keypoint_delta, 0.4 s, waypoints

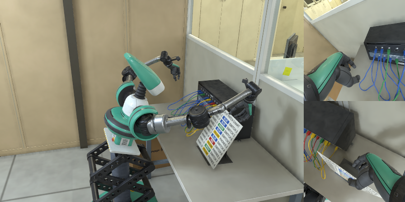R 475 746 1467, -69 70 17, 71 62 32, 40, tips 15 19 124, 21 74 125, 4 75 125, -12 75 122, -28 77 109. L 192 722 2025, 19 98 -11, -54 0 -84, 14, tips 15 -26 124, 15 -67 125, 7 -43 74, -10 -40 66, -21 -39 59. Base. Camera 1776, 0 41 91, 100 0 0

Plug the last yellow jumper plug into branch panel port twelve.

R517477492502502504503501502t500500500i500500500m500500500r500500500l500500500 L500500500497500497502500504t500501501i500500500m499500499r500500499l500500500 B500500500
